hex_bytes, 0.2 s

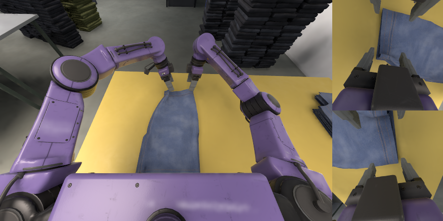R 142 463 470, -10 99 -13, 1 14 99, 74. L 29 465 471, 37 92 -13, 0 -14 -99, 73. Base. Head 0 58. Camera 1342, 0 85 53, 100 0 0

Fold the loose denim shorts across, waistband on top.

7F58108648008008003687E67F98548197FF80B384800800800800800
